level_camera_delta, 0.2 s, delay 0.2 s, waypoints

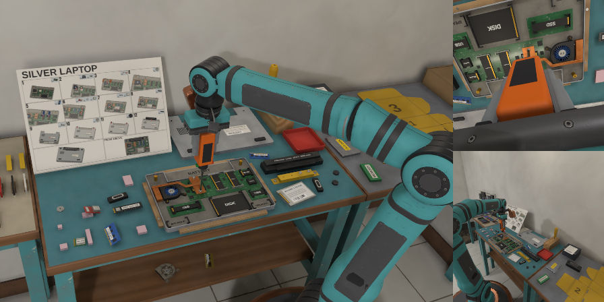R 27 815 1042, 1 100 1, -91 1 -41, 42. Camera 994, 7 62 79, 99 -11 0

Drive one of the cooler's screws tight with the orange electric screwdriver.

R500504500499501501483
